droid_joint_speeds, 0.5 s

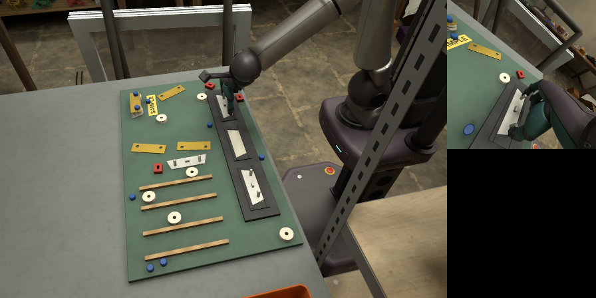R joints 1 16 0 111 -44 60 115, 457 -122 43, 3 0 -100, 0 -100 0, 48, tips 14 4 124, 14 90 125, 6 45 63, -10 42 56, -22 42 51. Torso joints 508. Base. Camera 655 669 737, -15 -65 -75, -97 23 1

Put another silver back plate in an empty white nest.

[0.00, -0.03, 0.00, -0.02, 0.02, 0.03, -0.04, 0.44, -0.001, -0.027, -0.001, -0.001, 0.028, -0.001, 0.000, 0.000, 0.000, 0.000, 0.000, 0.000, 0.000, 0.000, 0.000, 0.000, 0.000, 0.000, 0.000]
